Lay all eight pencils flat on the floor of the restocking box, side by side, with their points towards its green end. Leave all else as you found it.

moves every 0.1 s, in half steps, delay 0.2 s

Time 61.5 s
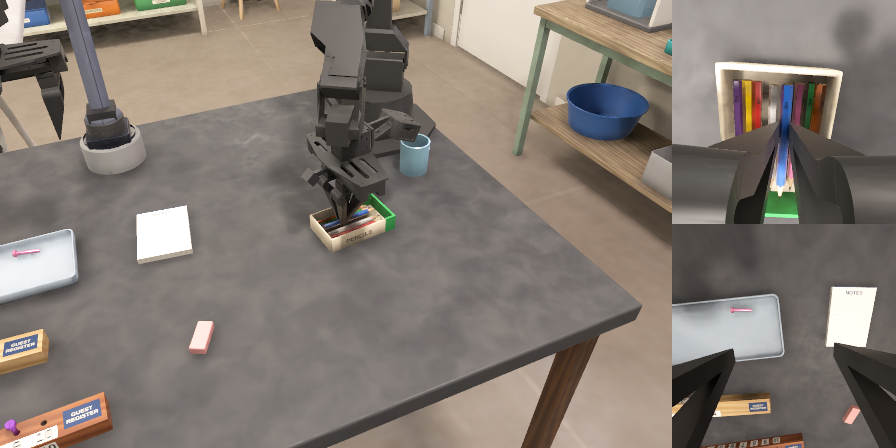C538 R404583395501600499594499534066 L497623406499600494447505585005

hold
L502502498500500500510
L502502498500500500504
hold
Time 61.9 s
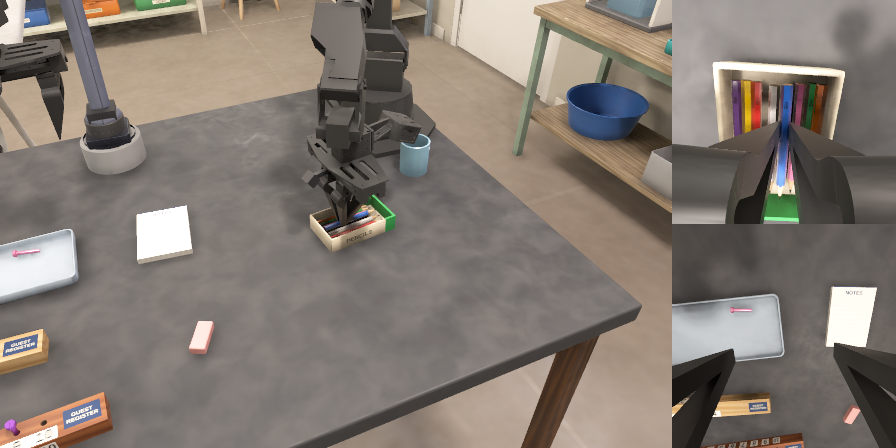C538 R404583395501600499594499534066 L497623406499600494447505585006

hold
hold
hold
hold
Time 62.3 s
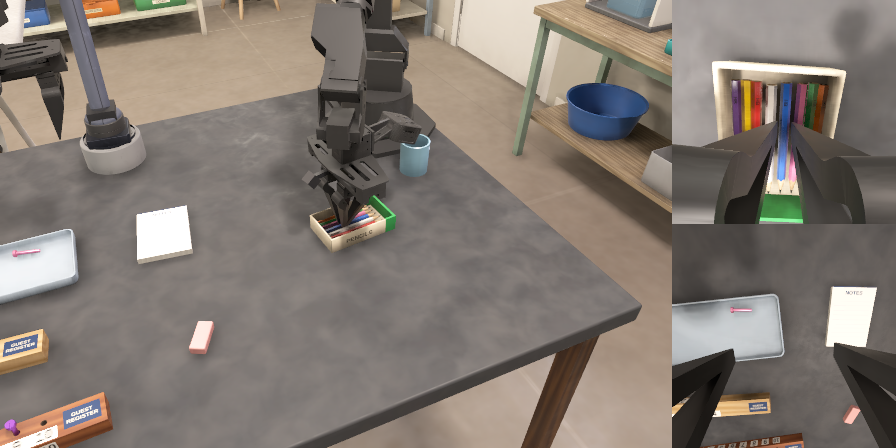C538 R404583395501600499594499534066 L497624406499600494447505585009

hold
L499462494496500501500
L498420489491500502540
L496370489489500502540
L492330488487500503540
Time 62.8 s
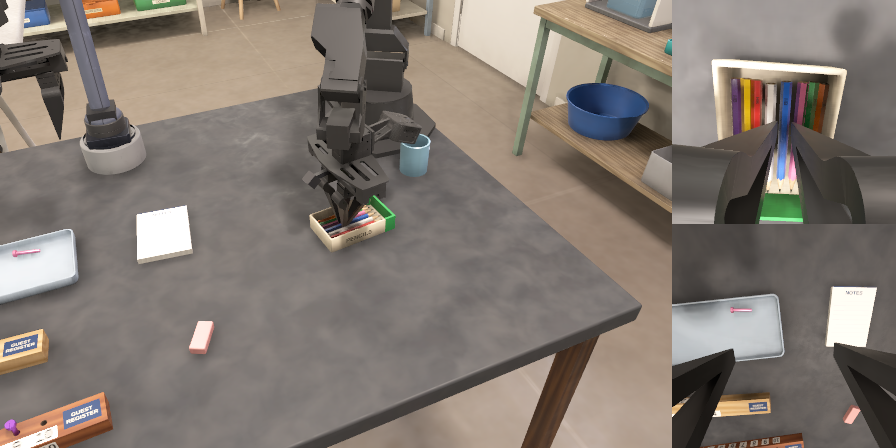C538 R404583395501600499594499534066 L497623407499600495447504585010

L483326505489500502540
L476338519491500502533
L472370527
L476404528493500503500
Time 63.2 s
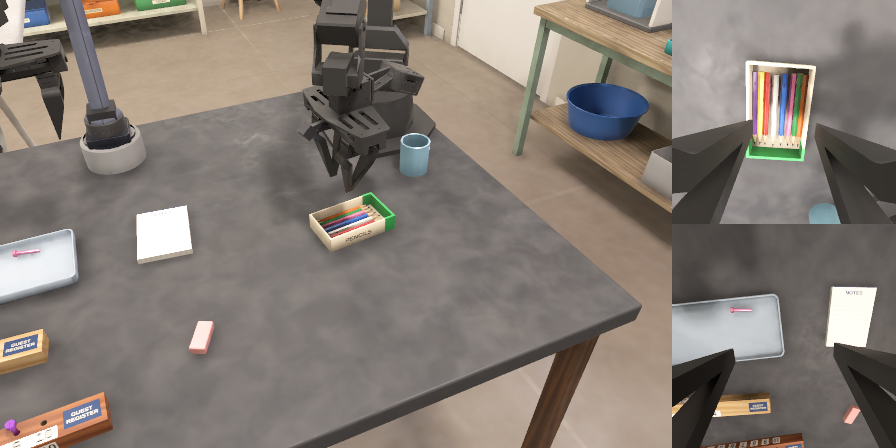C538 R404583395501600499594499534066 L496602407499600494447505584046

L484436519
hold
L494468501
hold
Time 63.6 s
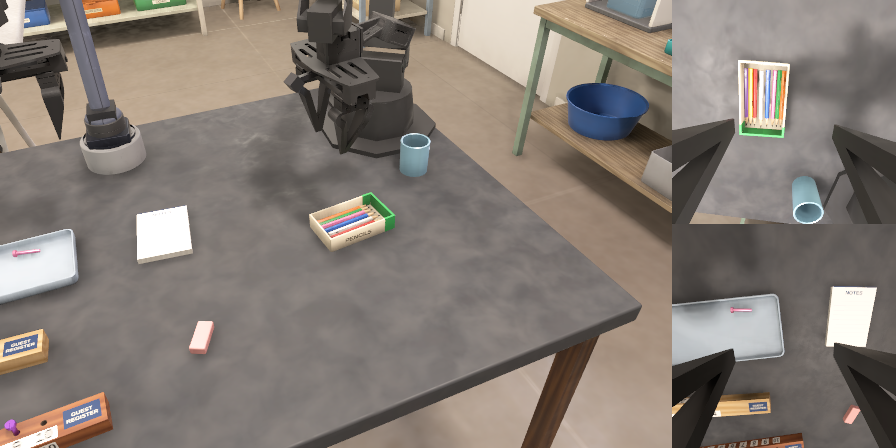C538 R404583395501600499594499534066 L493591412499600494446504584065

hold
hold
L497476495
hold
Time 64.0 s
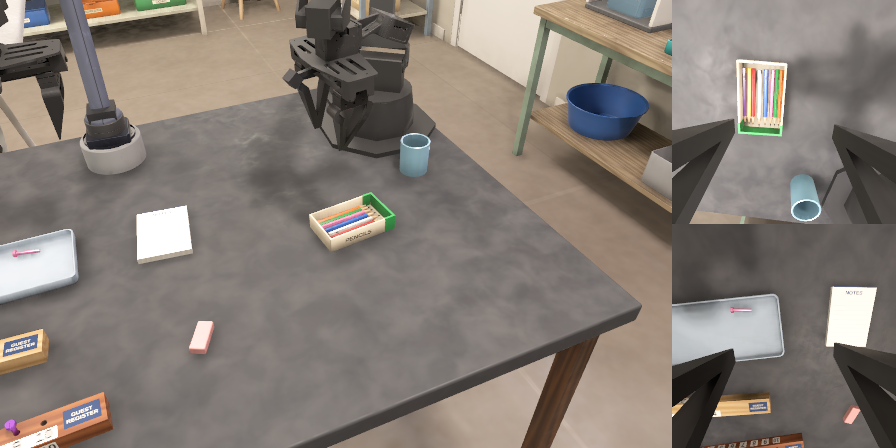C538 R404583395501600499594499534066 L493591412499600494446504584065

hold
hold
hold
hold
